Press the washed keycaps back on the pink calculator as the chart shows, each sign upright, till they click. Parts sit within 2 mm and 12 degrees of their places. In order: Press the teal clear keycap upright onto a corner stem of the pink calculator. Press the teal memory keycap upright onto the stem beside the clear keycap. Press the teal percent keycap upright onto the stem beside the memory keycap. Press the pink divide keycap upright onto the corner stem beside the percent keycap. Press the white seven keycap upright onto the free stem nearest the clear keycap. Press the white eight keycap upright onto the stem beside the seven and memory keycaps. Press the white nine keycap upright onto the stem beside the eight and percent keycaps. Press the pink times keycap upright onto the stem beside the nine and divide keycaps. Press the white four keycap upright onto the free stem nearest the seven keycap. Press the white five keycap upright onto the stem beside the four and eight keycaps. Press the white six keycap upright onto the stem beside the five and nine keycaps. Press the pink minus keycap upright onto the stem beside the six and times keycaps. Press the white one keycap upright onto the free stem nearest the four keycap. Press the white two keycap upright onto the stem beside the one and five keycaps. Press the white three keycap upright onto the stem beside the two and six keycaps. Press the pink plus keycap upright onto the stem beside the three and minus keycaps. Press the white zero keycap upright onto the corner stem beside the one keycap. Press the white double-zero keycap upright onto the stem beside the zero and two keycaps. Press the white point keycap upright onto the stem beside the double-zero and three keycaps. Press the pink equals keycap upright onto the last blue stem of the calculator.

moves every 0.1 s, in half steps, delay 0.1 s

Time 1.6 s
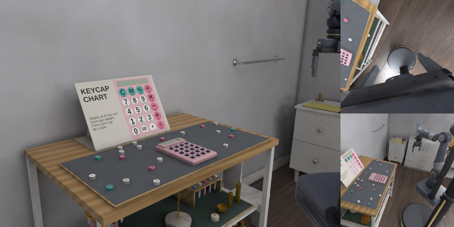C515 R641539515500600500600500499110e631462432

hold
B502500503
R502500499 B507501512
B514503524
B521505535
B527506545
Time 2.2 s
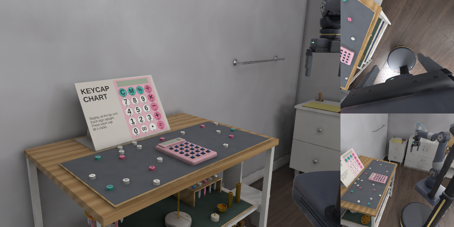C515 R635539519500600500600500504110e630462435

B533507555
B537508563
B541509570
B544510575
B545511577
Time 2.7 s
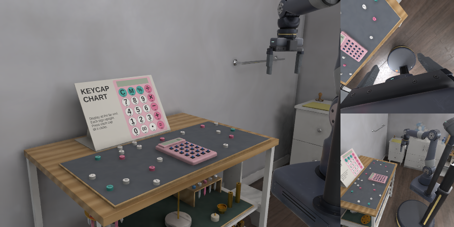C515 R602539537500600500596500527110e617462453

B545511578
R499498498 B544511576
B543510572
B540509569
B536508561
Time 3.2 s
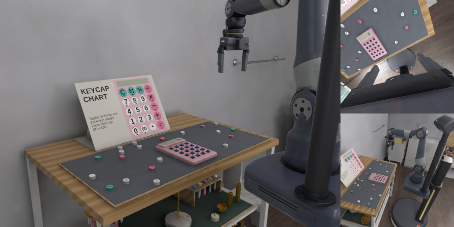C515 R552539548500600500583500555110e590462473

B531507553
B525506543
B519504533
B513502521
B506501510
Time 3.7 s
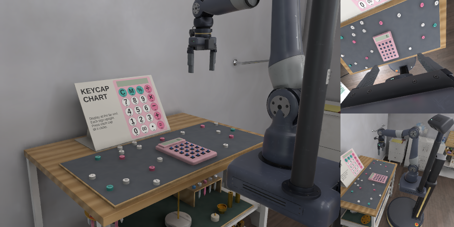C515 R528539547501600500574500567110e576462479

hold
hold
hold
hold
R486510496500500500460
R468522488500498500460
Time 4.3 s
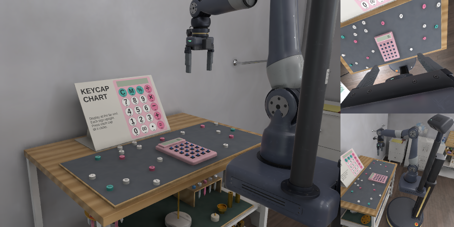C515 R527539547500600500574500567110e575462480

R443538479500498500460
R421552473501498502460
R408562470501496502460
R405564468500496500460
R405564468500498500460
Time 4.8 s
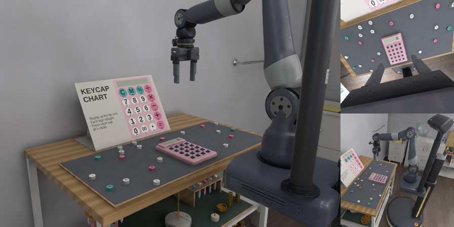C515 R508553540501600500572500569069e564466485

R405562468499498503466
R403564469499496503500
R403564469
R405562468501496502500
R405562468
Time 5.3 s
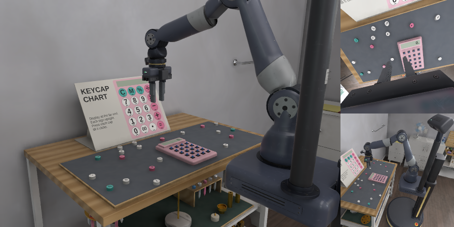C515 R484569532501600500571500571030e548473490

R405562468499496503500
R405564468
R403564469500496500500
R405564468
R406562470501498502500
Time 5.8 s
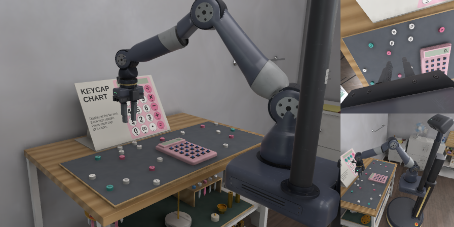C515 R457586523501600500568499573030e527489492

R408560470499498503500
R419552474499496503500
R432544476
R455530484
R475518491
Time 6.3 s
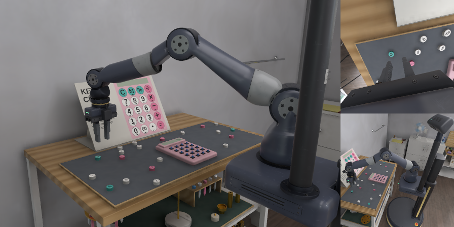C515 R433603515501600500566500575030e508515490

R489506497
hold
hold
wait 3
R503496501
R503494501
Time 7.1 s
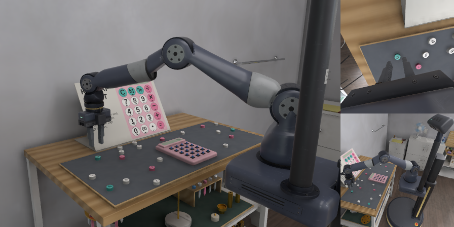C515 R430605514500600500567500575030e507517490

hold
hold
hold
R504512498
R504526498500498500500
R504532498
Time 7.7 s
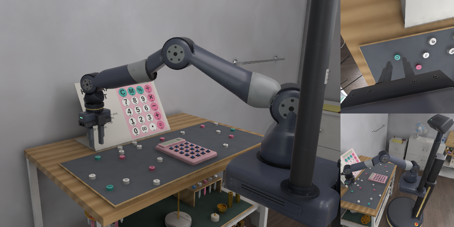C515 R431606514500600500566500575030e507517490

R504534498
R504538498
R502540499
R502532499
R502518499501500502470
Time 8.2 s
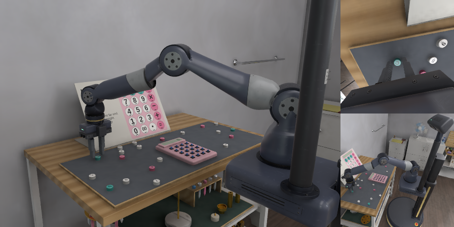C515 R431617514500600500566500575030e505523491

R503508501
R503500501500500500500
hold
R502496499
R502482499
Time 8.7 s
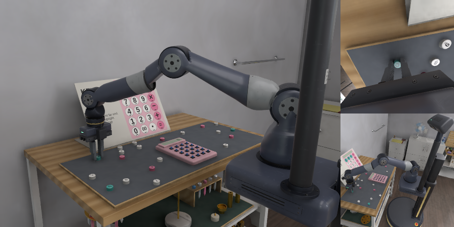C515 R431619514500600500566500575020e504523491

R504466500500502500500
R517456502500514500500
R533452507500530500500
R557456512500554500500
R578466517500574500500
